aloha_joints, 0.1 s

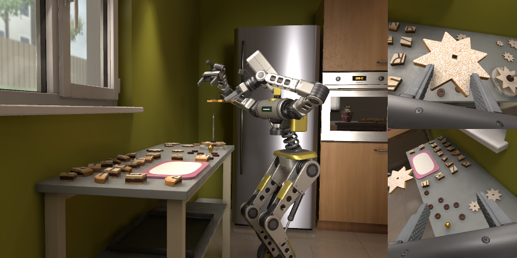R joints 134 64 -87 110 -70 65 16, 436 -173 1225, 65 54 -53, 64 -77 0, 78. L joints 135 73 -103 125 -78 50 19, 435 172 1124, 65 -55 -53, -65 -76 0, 61. Torso joints 321. Base. Camera 1255 1984 1072, -33 -94 -5, -95 33 1
[2.351, 1.268, -1.804, 2.187, -1.368, 0.880, 0.326, 0.55, 2.330, 1.114, -1.513, 1.924, -1.216, 1.136, 0.288, 0.71, 0.321, 0.000, 0.000, 0.000]

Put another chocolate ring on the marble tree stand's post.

[2.351, 1.268, -1.804, 2.187, -1.369, 0.878, 0.327, 0.53, 2.302, 1.127, -1.520, 1.951, -1.233, 1.105, 0.284, 0.69, 0.321, 0.000, 0.000, 0.000]
